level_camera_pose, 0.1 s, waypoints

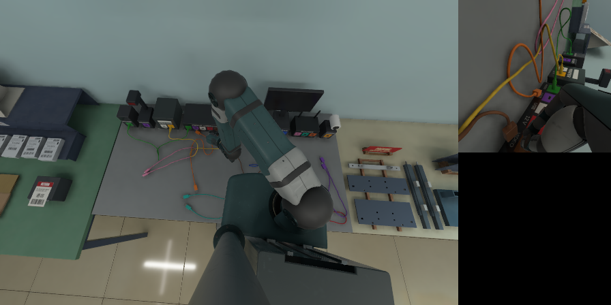R -69 860 446, 13 62 78, -99 7 12, 0, tips 14 37 124, 18 48 125, 6 44 68. Base. Head 9 69. Camera 903, 0 93 36, 100 0 0
R483715361513562578401507512000t500500500i500500500m500500500 B500500500 E500500

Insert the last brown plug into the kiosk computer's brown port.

R483715362513561578401507511000t501503499i500501500
